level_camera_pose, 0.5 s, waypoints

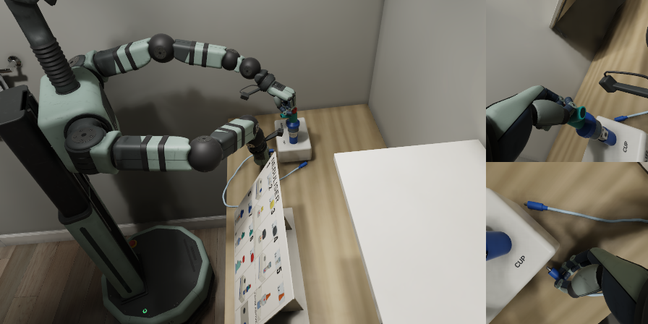R -20 918 964, 14 49 86, 0 87 -50, 7, tips 12 29 104, 20 50 105, 6 48 105, -8 36 47. L 69 756 969, 25 96 -13, -84 28 46, 0, tips 29 -55 86, 17 -35 53, 4 -34 53, -8 -32 50. Base. Camera 1755, -8 70 71, 99 12 0
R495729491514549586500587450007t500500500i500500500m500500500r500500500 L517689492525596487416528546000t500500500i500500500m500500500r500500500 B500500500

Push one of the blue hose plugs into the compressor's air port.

R497730491514549586500587450000t502517494i498491497m499493497r500499500 L517694492523596487416527547000m501500500
